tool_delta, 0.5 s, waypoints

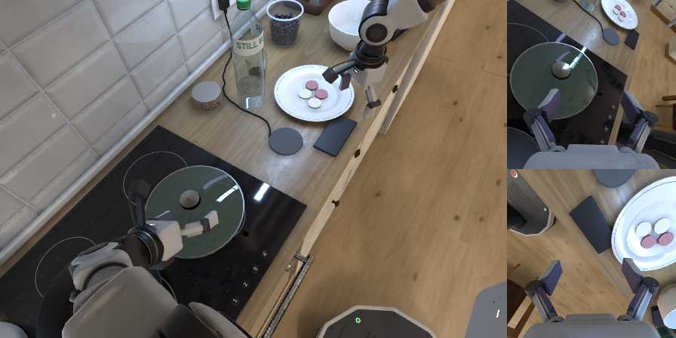R 228 592 567, 1 100 0, -40 0 92, 96. L -153 570 251, 35 66 67, 93 -32 -17, 96. Camera 729, -5 85 53, 100 5 0

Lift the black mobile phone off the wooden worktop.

R517511563499501448500 L550558566460528551500
